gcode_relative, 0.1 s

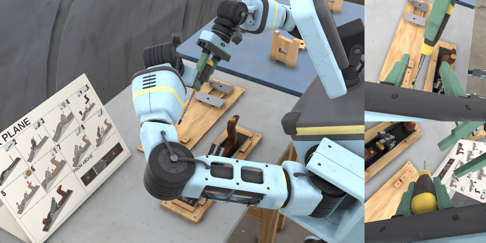R 516 -11 266, 8 70 -71, 35 65 67, 29. L 518 64 280, 4 -67 -75, -100 -7 1, 55. Base. Camera -51 990 1025, 42 -65 -63, -84 -54 0

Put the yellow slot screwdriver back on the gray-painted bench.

T1 G91 G1 X1.7 Y-0.9 Z1.0 A0.1 B-0.7 C1.9 S0.0
T2 G91 G1 X1.0 Y-4.7 Z2.1 A-0.1 B0.0 C-1.2 S54.7
